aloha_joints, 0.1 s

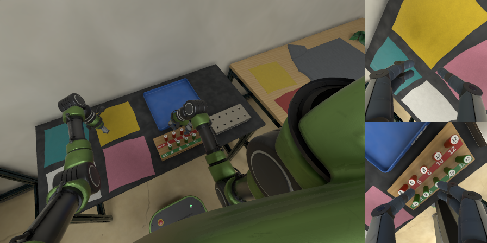R joints 5 -4 109 31 -80 125, 476 -201 143, 0 -2 -100, -63 -77 2, 45, tips 0 -32 146, 12 31 146, -12 30 147. L joints -2 33 58 18 -107 42, 671 190 143, 27 13 -95, -74 -60 -29, 46, tips 0 31 144, 12 -31 146, -12 -31 146. Torso joints 816. Base. Camera 95 -29 945, 45 -22 -86, -43 -90 0
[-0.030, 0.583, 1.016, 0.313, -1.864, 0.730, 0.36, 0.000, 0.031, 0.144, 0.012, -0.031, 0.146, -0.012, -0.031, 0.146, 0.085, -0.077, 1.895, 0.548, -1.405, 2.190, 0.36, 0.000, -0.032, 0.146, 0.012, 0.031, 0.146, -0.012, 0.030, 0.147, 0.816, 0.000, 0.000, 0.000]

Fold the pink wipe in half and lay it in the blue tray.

[-0.035, 0.558, 1.076, 0.378, -1.829, 0.877, 0.25, 0.000, 0.027, 0.144, 0.012, -0.028, 0.145, -0.012, -0.028, 0.145, -0.073, -0.097, 1.914, 0.542, -1.386, 2.233, 0.36, 0.000, -0.031, 0.146, 0.012, 0.030, 0.146, -0.012, 0.030, 0.147, 0.816, 0.000, 0.000, 0.000]
